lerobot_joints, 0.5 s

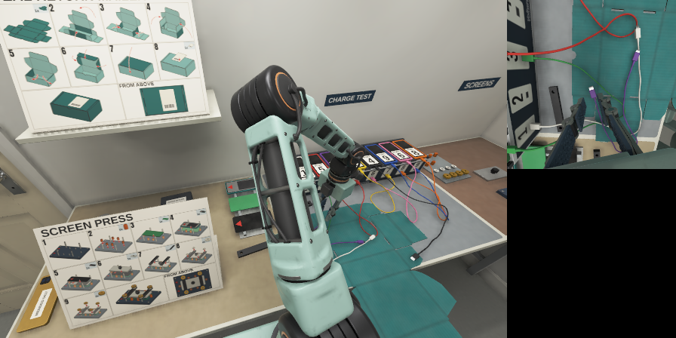R joints -9 47 -59 114 53 52 -7, 389 -261 81, 0 0 -100, -95 -31 0, 28. Torso joints 374. Base. Camera 2 114 699, 73 -19 -65, -25 -97 0
{"j1.pos": -9.0, "j2.pos": 46.8, "j3.pos": -58.7, "j4.pos": 113.6, "j5.pos": 52.5, "j6.pos": 51.9, "j7.pos": -6.7, "grip.pos": 20, "t1.pos": 373.7, "forward.pos": 0.0, "left.pos": 0.0, "turn_left.pos": 0.0}

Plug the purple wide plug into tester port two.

{"j1.pos": -6.4, "j2.pos": 50.5, "j3.pos": -52.9, "j4.pos": 115.9, "j5.pos": 58.7, "j6.pos": 45.9, "j7.pos": -12.9, "grip.pos": 20, "t1.pos": 373.4, "forward.pos": 0.1, "left.pos": 0.0, "turn_left.pos": 0.0}
